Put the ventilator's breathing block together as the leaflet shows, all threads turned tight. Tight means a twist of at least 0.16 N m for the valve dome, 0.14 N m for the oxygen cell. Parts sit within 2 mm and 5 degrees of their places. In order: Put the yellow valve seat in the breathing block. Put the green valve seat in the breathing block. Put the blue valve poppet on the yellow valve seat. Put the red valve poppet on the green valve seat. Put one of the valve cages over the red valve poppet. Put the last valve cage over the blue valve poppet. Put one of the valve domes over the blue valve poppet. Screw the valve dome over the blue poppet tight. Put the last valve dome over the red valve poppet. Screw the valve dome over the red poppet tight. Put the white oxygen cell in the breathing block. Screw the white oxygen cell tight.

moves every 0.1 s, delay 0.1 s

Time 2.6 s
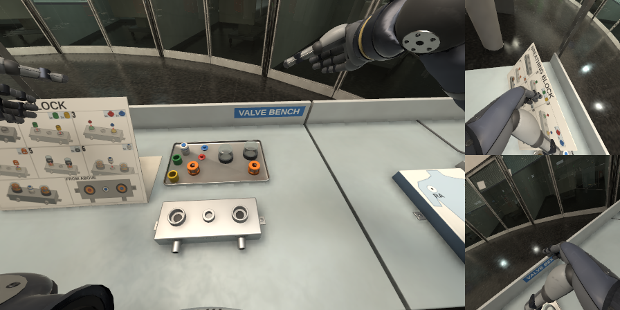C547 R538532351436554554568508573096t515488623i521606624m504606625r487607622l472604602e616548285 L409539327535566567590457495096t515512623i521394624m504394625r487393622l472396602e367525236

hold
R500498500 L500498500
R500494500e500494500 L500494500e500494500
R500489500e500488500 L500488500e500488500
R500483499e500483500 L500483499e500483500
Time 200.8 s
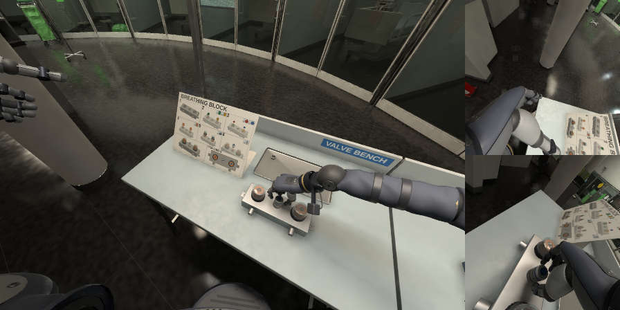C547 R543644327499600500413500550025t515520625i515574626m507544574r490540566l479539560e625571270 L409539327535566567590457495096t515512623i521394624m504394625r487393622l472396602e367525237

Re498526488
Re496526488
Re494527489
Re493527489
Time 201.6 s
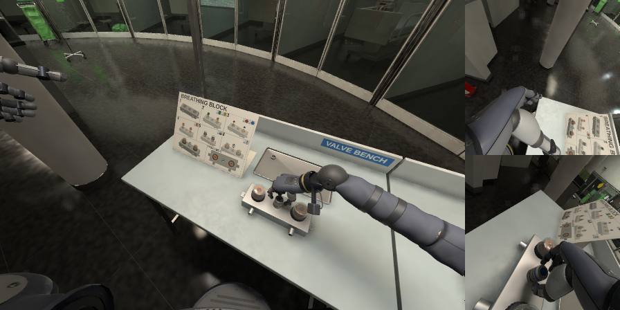C547 R543644326499600500413499550025t515520625i515574626m507544574r490540566l479539560e620595260 L409538327535566567590457495096t515512623i521394624m504394625r487393622l472396602e367525237

Re482529489
Re483524491
hold
R500500500
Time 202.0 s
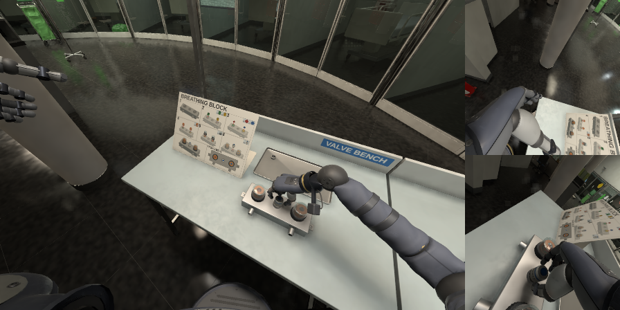C547 R543644327499600500413499550025t515520625i515574626m507544574r490540566l479539560e613608255 L409539327535566567590457495096t515512623i521394624m504394625r487393622l472396602e367525237

hold
hold
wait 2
R500500500500496500500
R500500500499479499500
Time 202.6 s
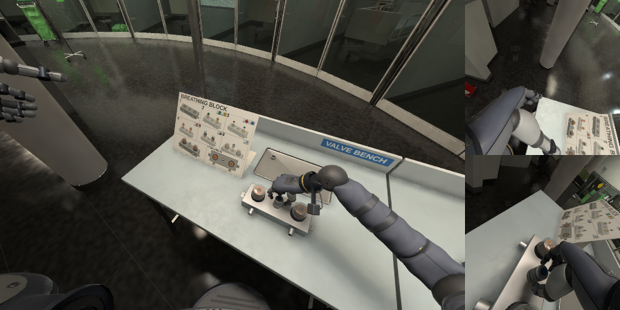C547 R543645326499600500413499550025t515520625i515574626m507544574r490540566l479539560e613607255 L409539327535566567590457495096t515512623i521394624m504394625r487393622l472396602e367525237

R500500500499462499500
R500500501500453500500
R500500500500451500500
R500499500500451500500
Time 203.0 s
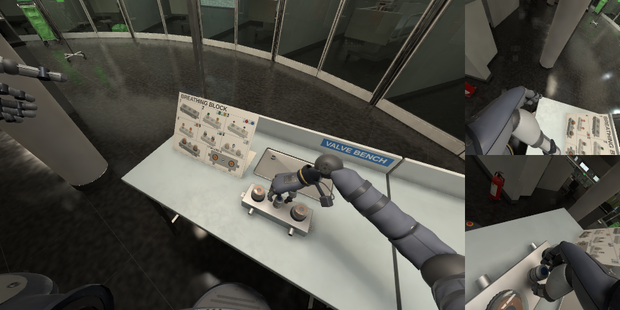C547 R543645326501600500400501504025t515520625i515574626m507544574r490540566l479539560e610604264 L409539327535566567590457495096t515512623i521394624m504394625r487393622l472396602e367525237

R500499500500451500500
R500500500500451500500
R500500500499455500500e478484532
R500499500499472500500
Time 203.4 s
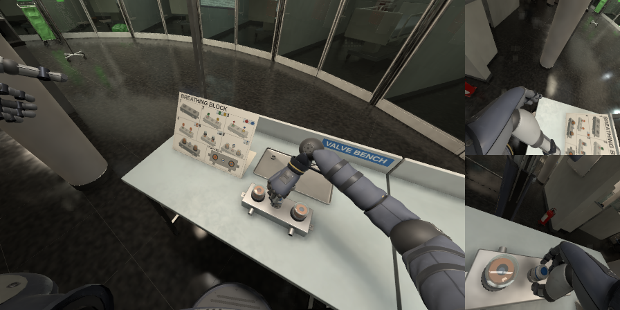C547 R543645326500600500424500435025t515520625i515574626m507544574r490540566l479539560e600600280 L409539327535566567590457495096t515512623i521394624m504394625r487393622l472396602e367525237

hold
hold
hold
Rt500505500i500495500
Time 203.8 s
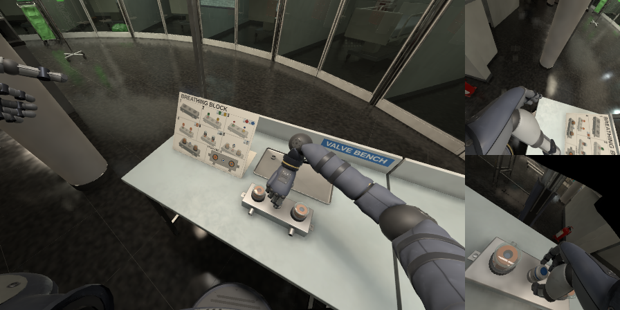C547 R543644326500600499442500418025t515520625i515574626m507544574r490540566l479539560e597597285 L409539327535566567590457495096t515512623i521394624m504394625r487393622l472396602e367525237

Rt500506500i500494500
Ri500494500
Rt500505500i500494500
Rt500505500i500494500
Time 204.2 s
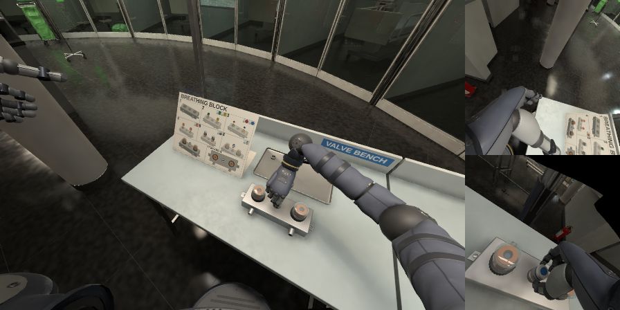C547 R543644326500600499442500419017t515525625i515569626m507544574r490540566l479539560e597597285 L409539327535566567590457495096t515512623i521394624m504394625r487393622l472396602e367525237

Rt500501499i500498499
Rt501506498i501493498m500500499r500500499l500500499
Rt501512497i501488497m500500497r500500497l500500497
R500500500500503500500t501515496i502485496l501500497
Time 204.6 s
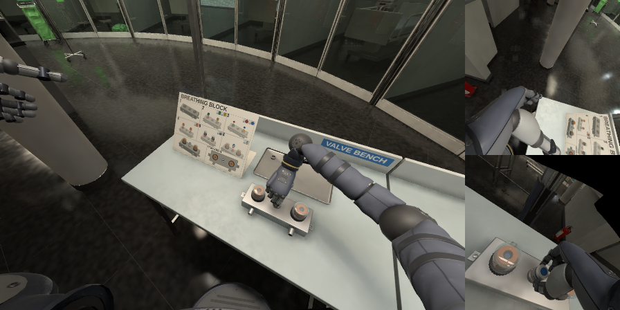C547 R543644326500600499442500419014t515526624i515567625m507544573r490540565l479539559e597597285 L409539327535566567590457495096t515512623i521394624m504394625r487393622l472396602e367525237

R500500500501521500500m500500497r500500497
R500500500501540500500i502485496m500500497r500500497l501501497e525507474
R500500500500549500500m500500497
R500500501500551500500m500500497r500500497
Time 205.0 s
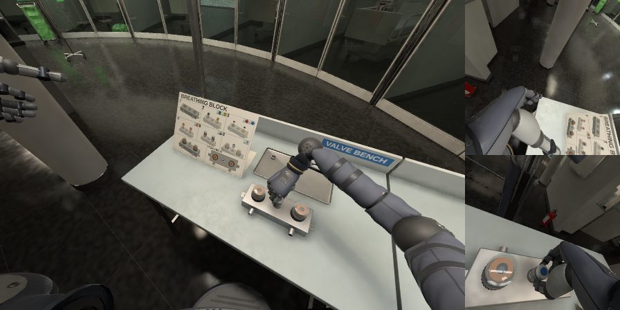C547 R543644326501600500415500448014t514527624i515566625m507544570r490540562l479539556e603599279 L409539327535565567590457495096t515512623i521394624m504394625r487393622l472396602e367525237

R500500501501552500500t502515497m500500497r500501497l500500498
R500500501501551500500
R501500501500551500500m500500497r500501497l500500498
R501501501500551500500
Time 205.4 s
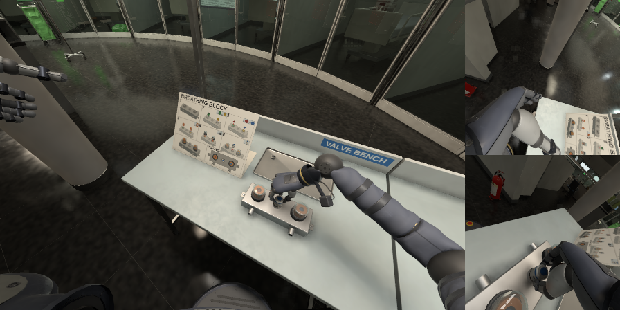C547 R543644327501600499405501532014t515527625i515566625m507544566r490541558l479540553e615602260 L409539327535565567590457495096t515512623i521394624m504394625r487393622l472396602e367525237

R500501501501551500500m500500497r500501498l500501498
R500501501501551500500
R500501501500552500500
R501501501500552500500m500501499r499501499l500501499
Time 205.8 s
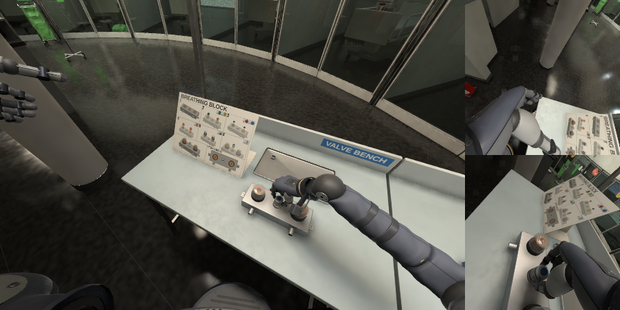C547 R543644327500600500445501584014t515527625i515566625m507544564r490542557l478541551e615607253 L409539327535565567590457495096t515512623i521394624m504394625r487393622l472396602e367525237

R501501501500552500500
R501501501500552499500
R501501501500552499500
R501501501500550499500
